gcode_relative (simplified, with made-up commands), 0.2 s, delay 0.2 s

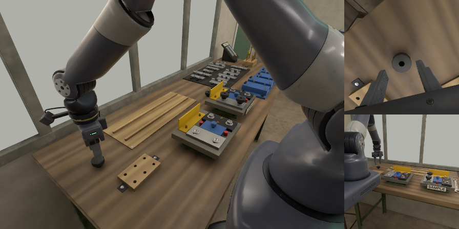R 559 167 54, 0 0 -100, 95 -32 0, 52. Base. Camera 157 352 438, 48 -69 -54, -81 -58 2

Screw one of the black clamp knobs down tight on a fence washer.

G91 G1 X1.0 Y1.6 Z-12.9
